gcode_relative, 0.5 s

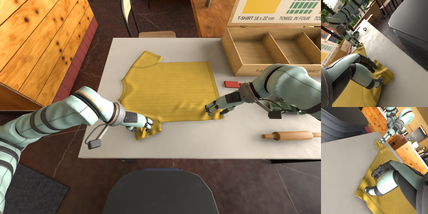R 411 -214 790, 0 0 -100, 2 100 0, 32, tips 13 17 105, 18 62 105, 4 62 105. L 346 71 790, 0 0 -100, -14 99 0, 27, tips 13 -21 104, 18 -62 105, 4 -60 105. Base. Head 0 46. Camera 217 -1 1212, 46 0 -89, 0 -100 0

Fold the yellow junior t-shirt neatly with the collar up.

T1 G91 G1 X7.0 Y-0.1 Z37.7 A0.0 B0.0 C0.0 S32.3
T2 G91 G1 X6.8 Y1.3 Z38.1 A0.0 B0.0 C0.0 S35.8
T2 M100 (thumb) 0.0 1.1 0.0
T2 M100 (index) 0.0 -1.9 0.0
